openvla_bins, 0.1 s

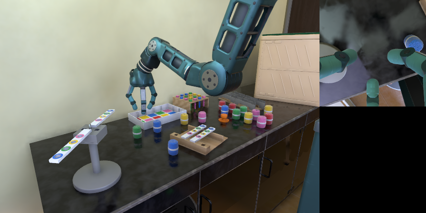R -68 4 822, 0 93 36, 93 13 -34, 47, tips 0 -33 153, 27 16 152, -28 16 152. Base. Camera 475, -4 -95 -32

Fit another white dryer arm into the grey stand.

146 134 139 128 135 129 82 128 128 128 128 128 128 128 128 128 128 128 128
